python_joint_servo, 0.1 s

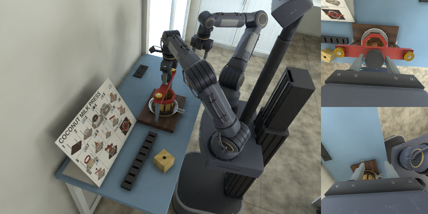R joints -63 -28 -37 117 -34 96 138, 257 -282 269, -1 0 -100, -95 31 1, 59. L joints -27 40 30 78 -31 85 53, 402 -79 253, 0 1 -100, -16 -99 -1, 64. Torso joints 477. Base. Camera 303 865 1005, 9 -69 -72, -98 -19 7
right.servo_j([-1.096, -0.488, -0.648, 2.045, -0.587, 1.681, 2.411])
right.gripper.move(0.059)
left.servo_j([-0.476, 0.704, 0.531, 1.358, -0.542, 1.485, 0.919])
left.gripper.move(0.064)
torso.move(0.477)
base.move(0.000, 0.000, 0.000)

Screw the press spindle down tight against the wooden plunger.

left.servo_j([-0.541, 0.680, 0.414, 1.359, -0.474, 1.454, 1.358])
base.move(0.000, 0.000, 0.001)
